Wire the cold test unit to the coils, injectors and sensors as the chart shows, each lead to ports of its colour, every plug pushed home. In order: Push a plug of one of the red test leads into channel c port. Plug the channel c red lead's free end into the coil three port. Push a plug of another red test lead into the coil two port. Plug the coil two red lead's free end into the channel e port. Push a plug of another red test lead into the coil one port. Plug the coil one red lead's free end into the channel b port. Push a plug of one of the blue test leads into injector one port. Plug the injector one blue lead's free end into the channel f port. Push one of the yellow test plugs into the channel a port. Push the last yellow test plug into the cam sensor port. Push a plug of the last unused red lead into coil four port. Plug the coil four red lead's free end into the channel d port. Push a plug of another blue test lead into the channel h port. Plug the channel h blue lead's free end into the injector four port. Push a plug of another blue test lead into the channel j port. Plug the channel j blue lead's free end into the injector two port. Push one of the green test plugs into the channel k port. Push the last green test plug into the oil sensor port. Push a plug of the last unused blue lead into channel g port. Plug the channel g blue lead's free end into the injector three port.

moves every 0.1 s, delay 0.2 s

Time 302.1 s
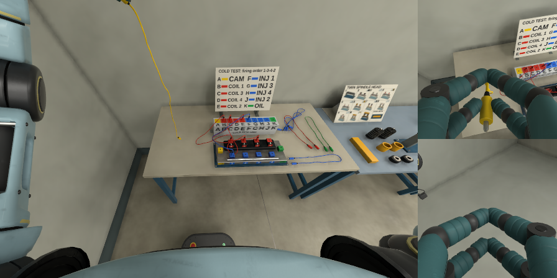C552 R538480323438439549571430501000t519497629i519506630m481505630r481495630e620564264 L446511379511574566599500483000t519505631i519494631m481487632r481511632e418531301 E498552

L498526501500499500500
L497531505500498500500
L497535509499497500500
L497538513499496500500
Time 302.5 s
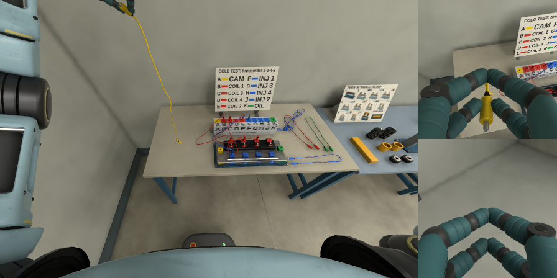C552 R538480323438439549571430501000t519497629i519506630m481505630r481495630e620563264 L446519380511574566599500484000t519505631i519494631m481487632r481511632e415539302 E498552

L496539517499496500500
L495539521499495500500
L495539524499494500500
L495538526499493500500
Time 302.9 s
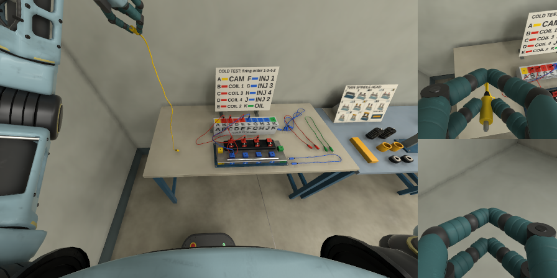C552 R538480323438439549571430501000t519497629i519506630m481505630r481495630e620563264 L445532385508575566599500488000t519505631i519494631m481487632r481511632e414546302 E498552

L495537528499493500500
L495536527500493500500
L495535526500493500500
L495532523500494500500
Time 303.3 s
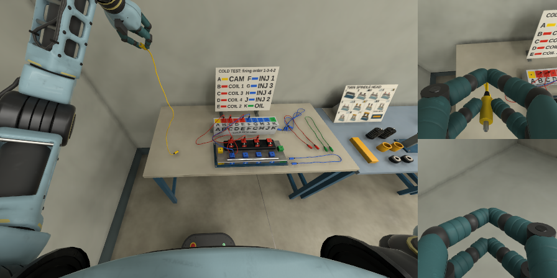C552 R538480323438439549571430501000t519497629i519506630m481505630r481495630e620563264 L443544394503576565600500496000t519505631i519494631m481487632r481511632e417550303 E498552

L495527521500495500500
L496522517500496500500
L497518513500497500500
L498512509
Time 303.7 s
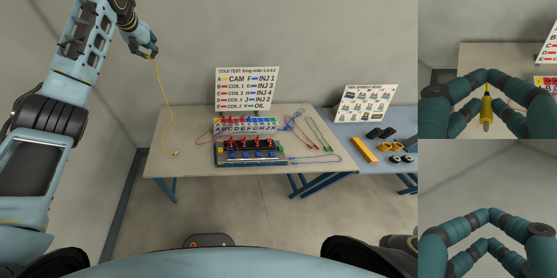C552 R538480323438439549571430501000t519497629i519506630m481505630r481495630e620563264 L441555403498577564600500503000t519505631i519494631m481487632r481511632e421552305 E498552

L498508505501498500500
L498504502
hold
hold
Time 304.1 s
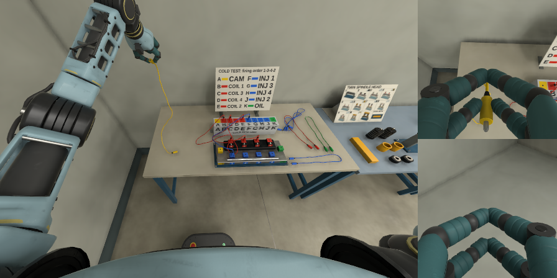C552 R538480323438439549571430501000t519497629i519506630m481505630r481495630e620563264 L441560407497577564600500506000t519505631i519494631m481487632r481511632e423552305 E498552

hold
hold
hold
L499499497
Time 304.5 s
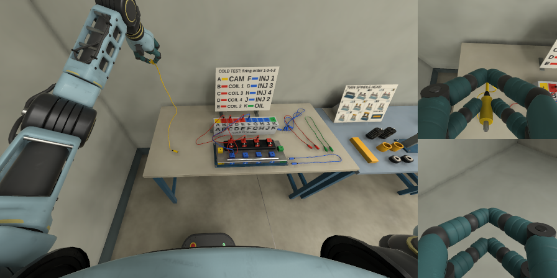C552 R538480323438439549571430501000t519497629i519506630m481505630r481495630e620563264 L441560407496576564600500506000t519505631i519494631m481487632r481511632e423552305 E498552

hold
hold
hold
hold
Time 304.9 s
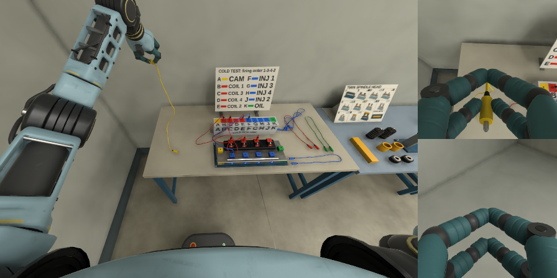C552 R538480323438439549571430501000t519497629i519506630m481505630r481495630e620563264 L441560407496576564600500506000t519505631i519494631m481487632r481511632e423552305 E498552

hold
R499500498 L499500498
R499503498e500504501 L499503498e500499500
R499509498e500510501 L499509498e500505500
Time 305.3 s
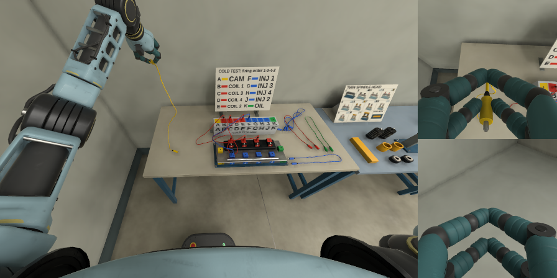C552 R538480323438439549571430501000t519497629i519506630m481505630r481495630e620563264 L441560407496576564600500506000t519505631i519494631m481487632r481511632e423552305 E498552

R499516498e500517501 L499516498e501513500
R499523498e500524501 L499522498500500500500e502521500
R500530498e499530500 L500529498e502527500
R500535498e499536499 L500535498e501532500
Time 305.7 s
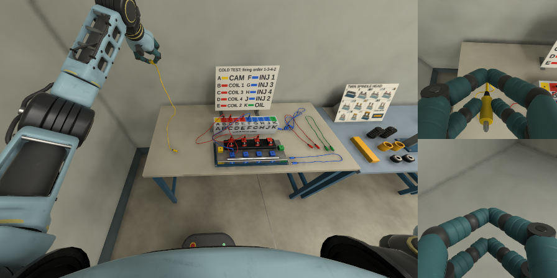C552 R538480323438439549571430501000t519497629i519506630m481505630r481495630e620563264 L441560407496576564600500506000t519505631i519494631m481487632r481511632e422552305 E498552

R500533498e499534499 L500533498e501531500
R499529498e499529500 L499528497e501527500
R499524498e500525501 L499524497e502523500
R499524497e500525501 L499524498e502524501
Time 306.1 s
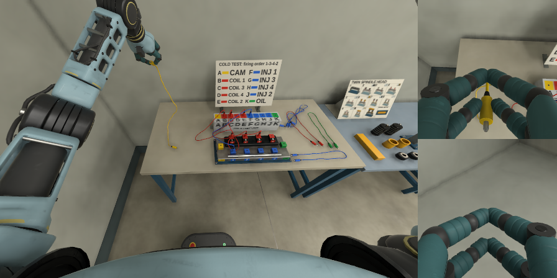C552 R538481323438439549571430501000t519497629i519506630m481505630r481495630e620566263 L441562407496576564600500506000t519505631i519494631m481487632r481511632e422554305 E498552

R499525498e500526501 L499525498e503525501
R499527498e499527501 L499526498e502525501
R499525499e500526501 L499525498e502524501
R499524498e500525501 L499524498e502523501
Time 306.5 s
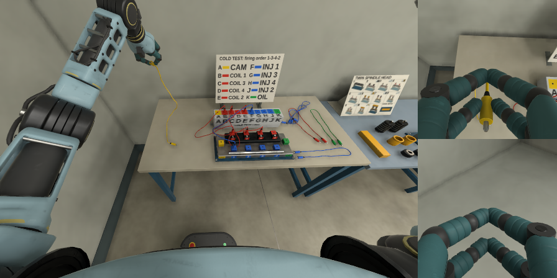C552 R538481323438439549571430501000t519497629i519506630m481505630r481495630e620566264 L441562406496577564600500506000t519505631i519494631m481487632r481511632e422554305 E498552

R499525498e500525501 L499525498e502524501
R499527498e500527501 L499526498e502526501
R499528498e500529501 L499527498e502527501
R500526498e500528501 L499527498e503526501
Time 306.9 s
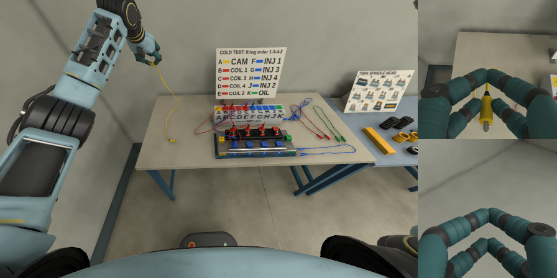C552 R538481323438439549571430501000t519497629i519506630m481505630r481495630e620565264 L441562406496577564600500506000t519505631i519494631m481487632r481511632e422553305 E498552

R500523498e500524502 L500523498e503524501
R500517498e500518502 L500517498e504518501
R499510498 L499509498
hold
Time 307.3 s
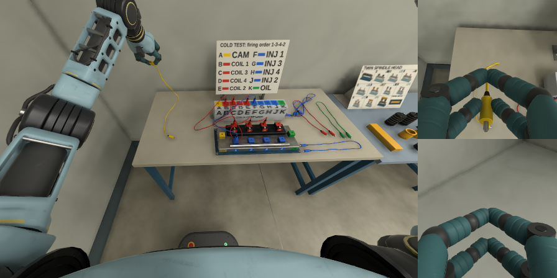C552 R538481323438439549571430501000t519497629i519506630m481505630r481495630e620565264 L441561406496577564600500506000t519505631i519494631m481487632r481511632e422553305 E498552

L499501498
hold
hold
hold
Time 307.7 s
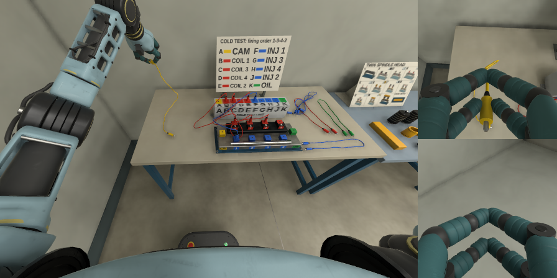C552 R538480323438439549571430501000t519497629i519506630m481505630r481495630e620564264 L441560406496577564600500506000t519505631i519494631m481487632r481511632e422552305 E498552

hold
hold
hold
hold
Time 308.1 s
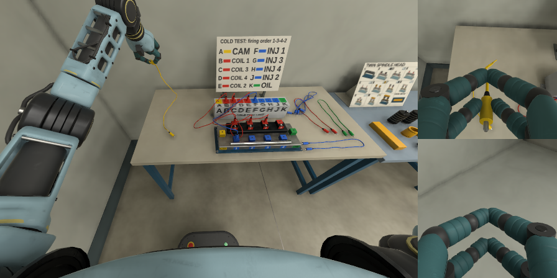C552 R538480323438439549571430501000t519497629i519506630m481505630r481495630e620564264 L441560406496577564600500506000t519505631i519494631m481487632r481511632e422552305 E498552

hold
hold
hold
hold
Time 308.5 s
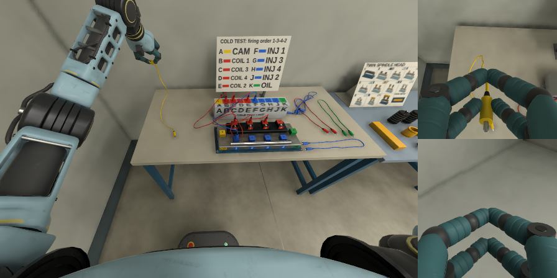C552 R538480323438439549571430501000t519497629i519506630m481505630r481495630e620564264 L441560406496577564600500506000t519505631i519494631m481487632r481511632e422552305 E498552

hold
hold
hold
hold
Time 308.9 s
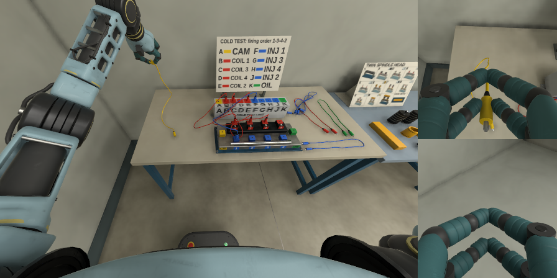C552 R538480323438439549571430501000t519497629i519506630m481505630r481495630e620564264 L441560406496577564600500506000t519505631i519494631m481487632r481511632e422552305 E498552

hold
hold
hold
hold
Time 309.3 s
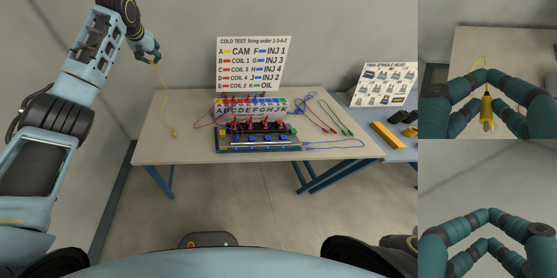C552 R538480323438439549571430501000t519497629i519506630m481505630r481495630e620564264 L441560406496577564600500506000t519505631i519494631m481487632r481511632e422552305 E498552

hold
hold
hold
hold
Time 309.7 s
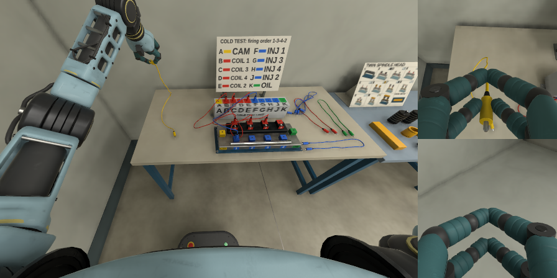C552 R538480323438439549571430501000t519497629i519506630m481505630r481495630e620564264 L441560406496577564600500506000t519505631i519494631m481487632r481511632e422552305 E498552

hold
hold
hold
hold
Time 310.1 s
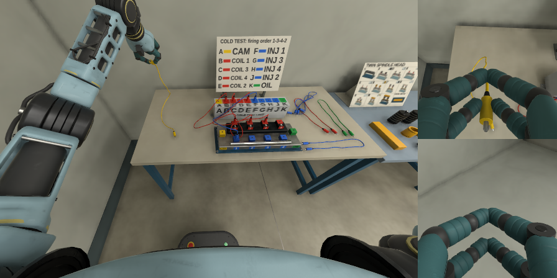C552 R538480323438439549571430501000t519497629i519506630m481505630r481495630e620564264 L441560406496577564600500506000t519505631i519494631m481487632r481511632e422552305 E498552

L499502499
L499505500500499500500
L499511501501498501500
L500517502501497501500
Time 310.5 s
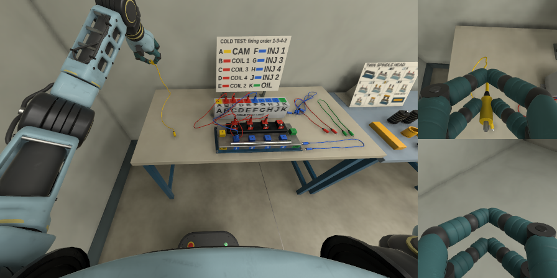C552 R538480323438439549571430501000t519497629i519506630m481505630r481495630e620564264 L441561407496576564600500506000t519505631i519494631m481487632r481511632e422552305 E498552

L499524503502495500500
L499529505502494500500
L499536506503493500500
L500541507504492500500
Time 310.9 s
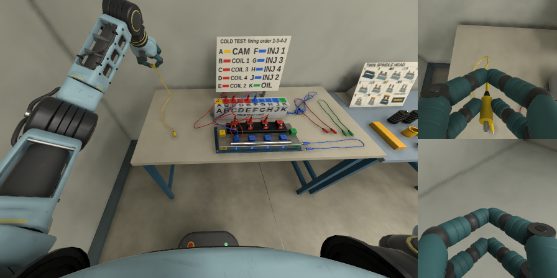C552 R538480323438439549571430501000t519497629i519506630m481505630r481495630e620564264 L441568408492575565599500511000t519505631i519494631m481487632r481511632e422556305 E498552

L500546507504491501500
L501548506504492501500
L502549503504493501500
L503549500505494501500
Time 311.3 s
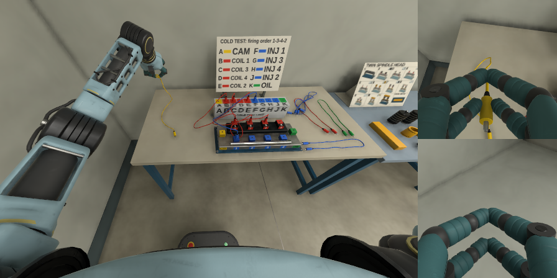C552 R538480323438439549571430501000t519497629i519506630m481505630r481495630e620564264 L441583411485573567598500521000t519505631i519494631m481487632r481511632e424564304 E498552

L505549497505495501500e500525493
L506548494505496501500e499525493
L508549490505497501500e497526491
L508548488506498502500
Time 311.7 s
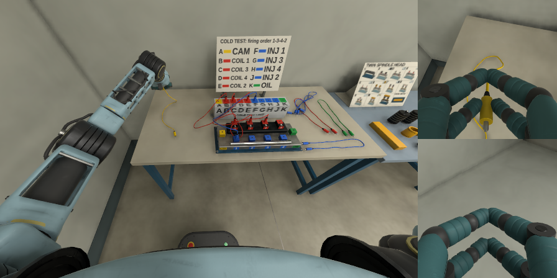C552 R538480323438439549571430501000t519497629i519506630m481505630r481495630e620564264 L442598412481569569596500527000t519505631i519494631m481487632r481511632e424572302 E498552

L509548486506499502500
L510547484506500501500
L512547482506501501500
L513546480507501502500
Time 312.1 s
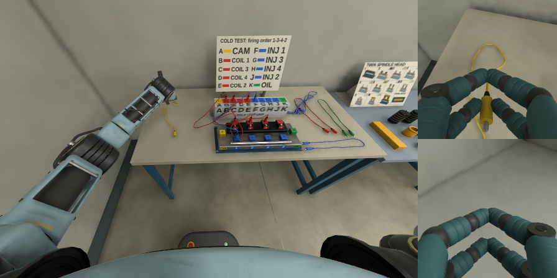C552 R538479323438439549571430501000t519497629i519506630m481505630r481495630e620563264 L445616408477564574596500529000t519505631i519494631m481487632r481511632e423581298 E498552

L515544477507502502500
L516542475508502502500e505534477
L516539473509502502500e509537472
L516536472509502502500e512538469
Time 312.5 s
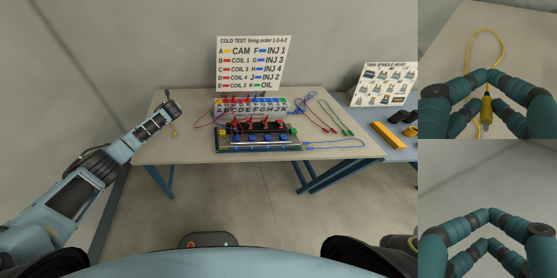C552 R538479323438439549571430501000t519497629i519506630m481505630r481495630e620563264 L450629402477558578596500528000t519505631i519494631m481487632r481511632e422592292 E498552

L515531472509502502500e512533470
L514527473508502503500e512528472
L512522477507501502500e512523475
L509518481506501502500e512519479
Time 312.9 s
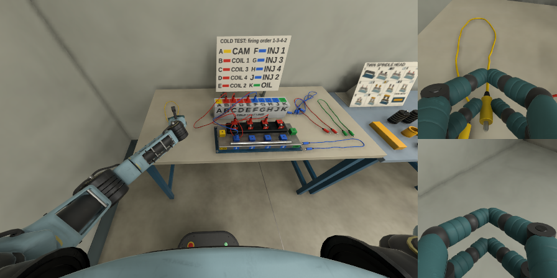C552 R538480323438439549571430501000t519497629i519506630m481505630r481495630e620564264 L455641393478549584597500525000t519505631i519494631m481487632r481511632e426604282 E498552

L506513486504501501500e511514483
L504509490503501501500e509509488
Le506505493
hold
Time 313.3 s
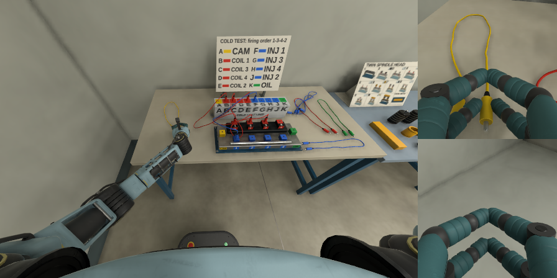C552 R538480323438439549571430501000t519497629i519506630m481505630r481495630e620564265 L459647387479543588597500524000t519505631i519494631m481487632r481511632e429609276 E498552

hold
hold
hold
hold
hold
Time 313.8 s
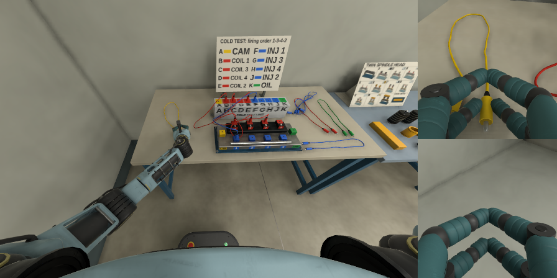C552 R538480323438439549571430501000t519497629i519506630m481505630r481495630e620564265 L459648387479542588597500523000t519505631i519494631m481487632r481511632e430610275 E498552

L499499500
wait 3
L505504499501501500500e508502499
L510509498502502500500e515504497
L510513498e517505496
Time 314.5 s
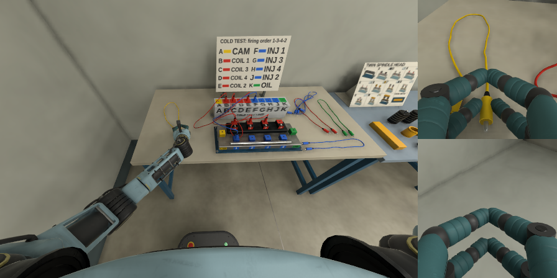C552 R538480323438439549571430501000t519497629i519506630m481505630r481495630e620564265 L460648387479542588597500523000t519505631i519494631m481487632r481511632e431610275 E498552

L506513498e515504496
L502510498501500500500e511502497
L500507498e509501498
L500504498e506501499
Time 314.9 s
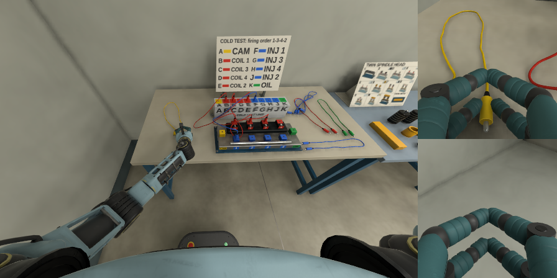C552 R538480323438439549571430501000t519497629i519506630m481505630r481495630e620564265 L462652387480541589598500522000t519505631i519494631m481487632r481511632e435611273 E498552

hold
hold
hold
hold
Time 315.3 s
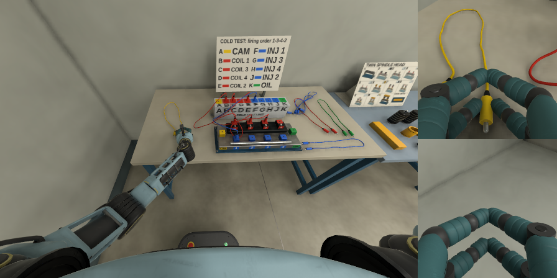C552 R538480323438439549571430501000t519497629i519506630m481505630r481495630e620564265 L462653387480540589598500522000t519505631i519494631m481487632r481511632e437611273 E498552

Lt500489495i500517491m500519491r500482491
Lt500498498i500507495m500511495r500490495
Lt500511500i500492499m500497499r500504499
Lt500517500i500483499m500490499r500511499
Lt500516501i500483501m500489500r500512500
Lm500491500r500510500
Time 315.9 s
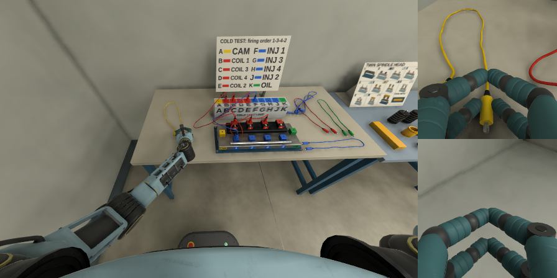C552 R538480323438439549571430501000t519497629i519506630m481505630r481495630e620564265 L462653387480540589598500522002t519510631i519492630m481486631r481513631e437611273 E498552

Lm500496500r500504500
L499499499t500501500i500498500m500499500
L499497499
L499491499e503502497
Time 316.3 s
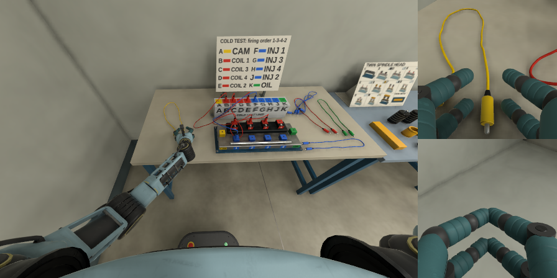C552 R538480323438439549571430501000t519497629i519506630m481505630r481495630e620564265 L462653387480540589598500522030t519523631i519477631m481476631r481523631e437611273 E498552

L499483498499500499500e503504493
L499472495496502499500
L499463492493504499500
L500458491491506498500
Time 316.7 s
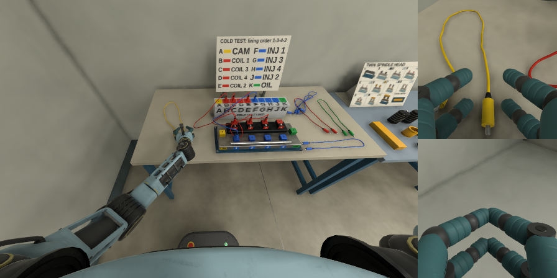C552 R538480323438439549571430501000t519497629i519506630m481505630r481495630e620564265 L462650386480541589598500522030t519523631i519477631m481477631r481523631e437613271 E498552

L500456490490506498500
L501456490489506498500e486495506
L501461490490506499500
L501473493
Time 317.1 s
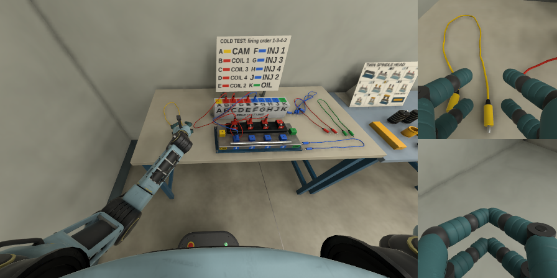C552 R538480323438439549571430501000t519497629i519506630m481505630r481495630e620564265 L462635383487552584599500515030t519523631i519477631m481477631r481523631e432613270 E498552

hold
hold
hold
hold
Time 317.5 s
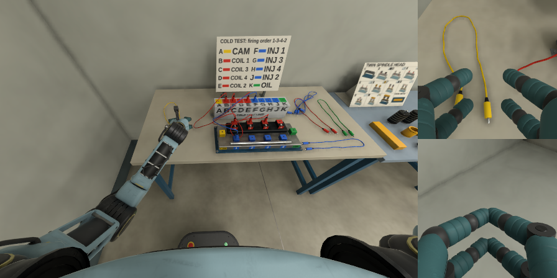C552 R538480323438439549571430501000t519497629i519506630m481505630r481495630e620564265 L463628381490557582599500512030t519523631i519477631m481477631r481523631e430612271 E498552

L496498495500504499500
L493497491501509499500
L489497487502515498500
L486496484503519499500
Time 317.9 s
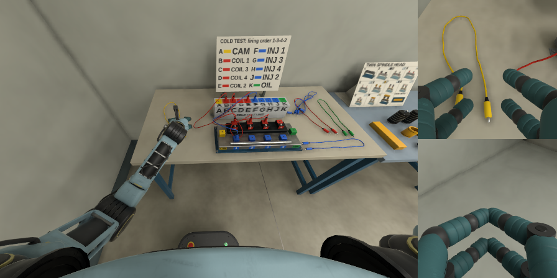C552 R538480323438439549571430501000t519497629i519506630m481505630r481495630e620564265 L462628380494557582600500508030t519523631i519477631m481477631r481523631e428612270 E498552

L484495481503522499500
L484494479504523500500e447487481
L485494478504524500500e445481483
L485495478504525501500
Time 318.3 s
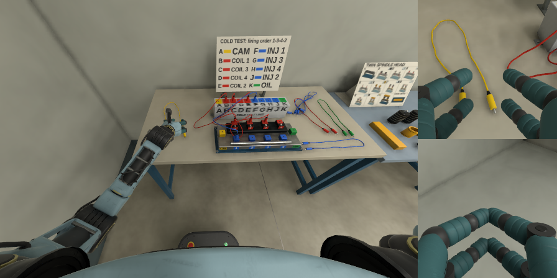C552 R538480323438439549571430501000t519497629i519506630m481505630r481495630e620564265 L458627375514554583599499484030t519523631i519477631m481477631r481523631e413611264 E498552

L485495478504525502500
L486496477504525503500
L486496477504525503500
L487496476504525503500
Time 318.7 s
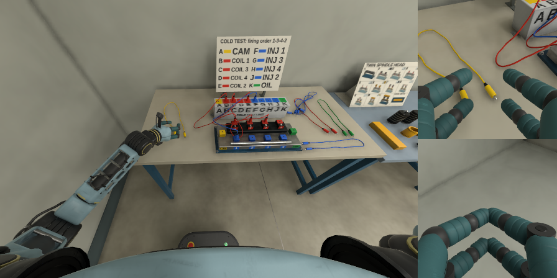C552 R538480323438439549571430501000t519497629i519506630m481505630r481495630e620564265 L454625368535551578590503457030t519523631i519477631m481477631r481523631e396602258 E498552

L487496476505524504500
L486496476505524504500
L486496476505523505500
L486496476504523505500
